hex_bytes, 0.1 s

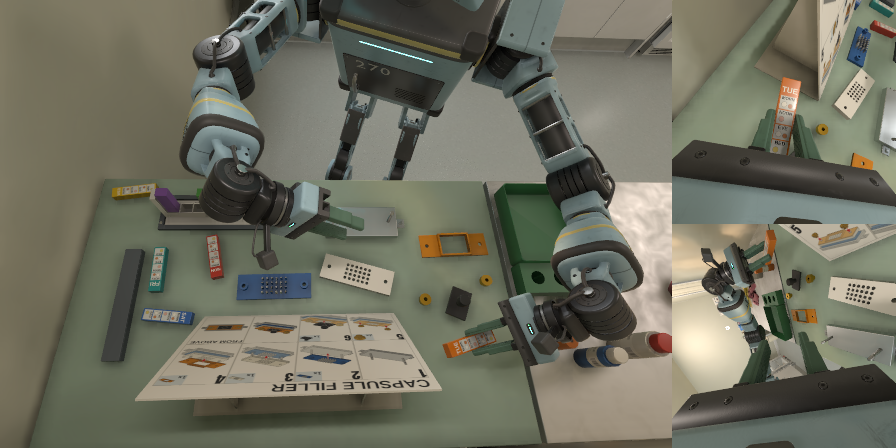R 52 546 237, 86 51 -4, -51 86 0, 40. L 305 675 65, -66 74 -16, -29 -5 96, 25. Base. Camera 799, 5 91 41, 100 -6 0

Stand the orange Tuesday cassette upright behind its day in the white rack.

80080182081C80980FA2889F93B7D67D7894802D0D800800800
